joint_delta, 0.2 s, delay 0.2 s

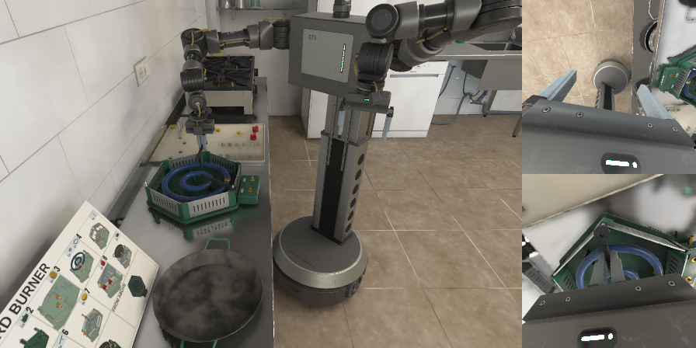R joints 87 43 -110 98 -69 -5 106, 507 -330 140, 1 0 -100, -62 79 0, 7. L joints 132 48 -121 128 -75 23 -172, 418 324 383, 0 0 -100, 38 -93 0, 110. Torso joints 874. Base. Camera 1226 682 790, -61 -57 -54, -68 73 -1

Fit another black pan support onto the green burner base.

R488505499501512489494493 L500500500501500500500500 B500500500
